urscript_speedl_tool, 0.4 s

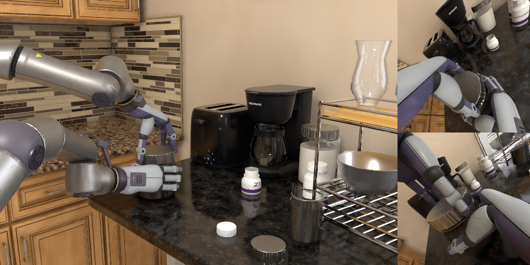R -122 357 1014, 11 33 94, 99 -2 -11, 106, tips 17 -11 135, 29 120 134, 5 112 139, -17 112 134. L -117 291 1006, 1 100 1, -69 2 -72, 100, tips 20 5 138, 28 -111 138, 6 -111 138, -17 -106 134. Camera 413, 0 23 97, 100 0 0

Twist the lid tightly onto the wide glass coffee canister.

speedl(in_tool([0.000, 0.000, 0.000, 0.00, 0.00, 0.00]), a=5) # right
rq_move(30) # right
set_thumb([0.000, 0.000, 0.000]) # right
set_index([0.000, 0.000, -0.002]) # right
set_middle([0.000, -0.005, -0.002]) # right
set_ring([-0.002, 0.000, 0.001]) # right
speedl(in_tool([0.001, 0.000, 0.000, 0.01, 0.01, 0.08]), a=5) # left
rq_move(52) # left
set_thumb([-0.008, 0.003, -0.002]) # left
set_index([0.000, 0.000, 0.000]) # left
set_middle([0.003, 0.000, 0.001]) # left
set_ring([0.002, 0.007, 0.001]) # left
